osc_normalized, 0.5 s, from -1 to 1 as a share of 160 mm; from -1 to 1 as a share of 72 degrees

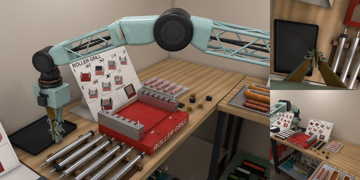R 1018 468 27, 0 0 -100, -100 -9 0, 2. Base. Camera 195 1043 688, 54 -73 -42, -80 -60 1

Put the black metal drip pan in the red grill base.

[-0.001, 0.000, 0.128, 0.000, 0.000, 0.000, 1.00, 0.000, 0.000, 0.000]
